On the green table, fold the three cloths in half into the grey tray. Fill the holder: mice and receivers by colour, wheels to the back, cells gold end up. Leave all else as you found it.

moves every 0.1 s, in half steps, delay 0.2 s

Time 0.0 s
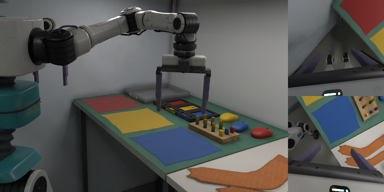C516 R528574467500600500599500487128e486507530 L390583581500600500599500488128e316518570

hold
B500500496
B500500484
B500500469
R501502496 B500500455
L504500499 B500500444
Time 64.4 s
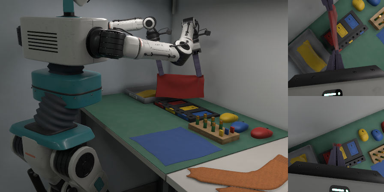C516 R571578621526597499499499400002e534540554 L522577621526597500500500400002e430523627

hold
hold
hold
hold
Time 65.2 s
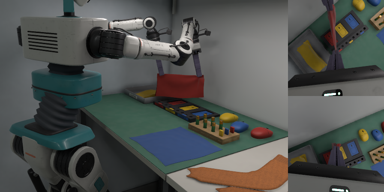C516 R571578621526597499499499400002e535540554 L522577621526597500500500400002e430523627

R495498509502498500500 L495500505502498500500
R490496517506494499500 L489500510504496499500
R482496529510492501500 L484498514508492501500
R479496537512490500500 L478498517510490501500
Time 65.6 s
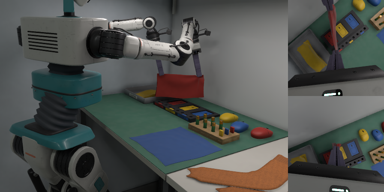C516 R571578621526597499500499400002e534540554 L522577621526597500500500400002e430523628

R474496546514488500500 L475496522512488500500
R471496550516486502500 L473496528514486502500
R469496553516486502500 L473496528515486504500
R469496551519486504500 L472498528515486504500
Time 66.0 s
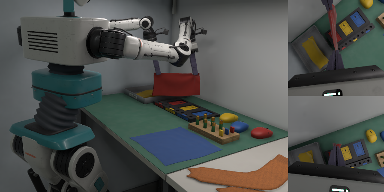C516 R566577630525596510508509401002e533541555 L517577625526596510508508401002e426522632

R469498553519486504500 L472496530515486504500
R469498553519486504500 L474496530517486504500
R469498553519486504500 L474498530517486504500
R469498553519486506500 L474500532517486506500e496486501
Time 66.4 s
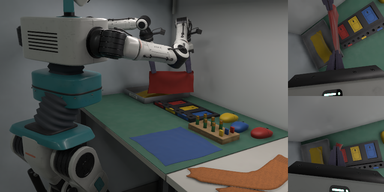C516 R559576641521594526518522404002e532543557 L511576632522595524519520404002e424520634

R469498553519486506500 L476500532517488506500e500484498
R471500552519488506500 L476498532517488506500
R471500552521488507500 L476500533517488508500
R469500555521488507500 L476502533517488508500
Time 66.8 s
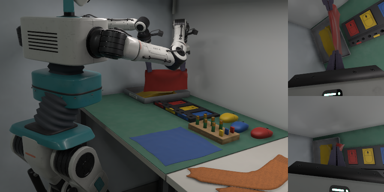C516 R552575653515590540527536411002e530546559 L505575639516591538527533410002e423517635

R471502552521488507500 L478500533519486507500
R469500553521488509500 L478500533521488509500
R471502552521488509500 L478502533522488511500
R471504552521488509500 L477502535519488509500
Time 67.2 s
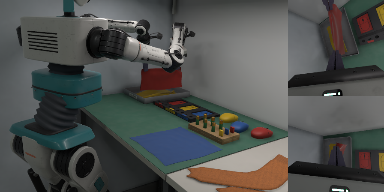C516 R545576665506584555533550420002e527549561 L500576647507585552534547418002e424516634

R469504553519490509500e487506512 L479504535519490509500
R469504553520492511500 L477504537517490510500
R471502550520492511500 L475506540517492510500
R470506548519494509500 L473508542515494510500
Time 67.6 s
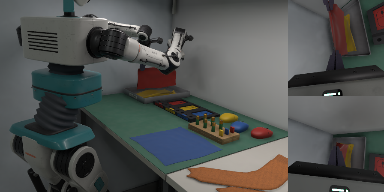C516 R539576677494574567535564432002e524551564 L495576655496576565536561430002e426517631

R472514548517496508500 L475514540513496508500e495504505
R476522544515498508500 L477520539513498506500e493506507
R479522535513500508500 L482524533509498505500
R484522528511500505500 L485522526507498505500
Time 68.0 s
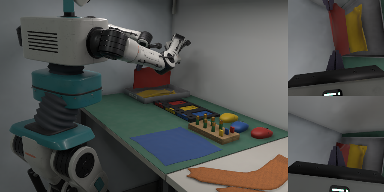C516 R532578688486564576533575443002e518552568 L490578664487567573535572440002e427519631

R489516522508500503500 L489516520
R492512513505500503500 L492510513502500502500
R495506507 L495506507
hold
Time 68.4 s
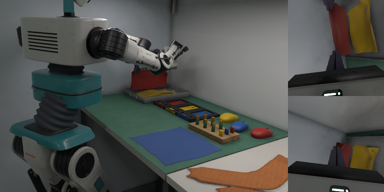C516 R529583695483556581530581450002e514554571 L487583670484563576533576444002e426521632

hold
hold
hold
hold
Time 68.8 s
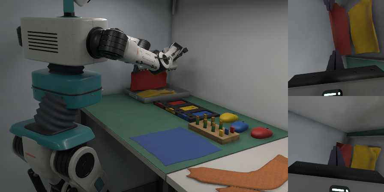C516 R528584696482556581529582450002e513554571 L486583671484562577533577445002e425522633

L500500498
hold
hold
hold
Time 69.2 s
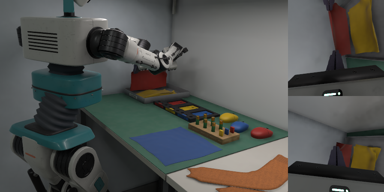C516 R528584696482556581529582450002e513554571 L486583671484562577533576445002e425522633

hold
hold
hold
R499500504502500502500 L499500504502500502500
R497500508506498501500 L495500509504500501500
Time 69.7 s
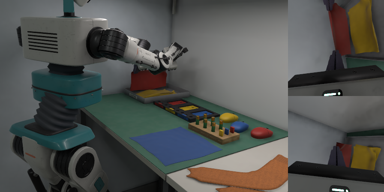C516 R528584696482556581529582450002e513554571 L486583671484562577533576445002e425522633

R494500515508498503500 L494502513506500503500
R490504517509500505500 L490504517509500505500
R491508519509502505500 L490510517509500505500
R492514517507502505500 L490514517509500505500
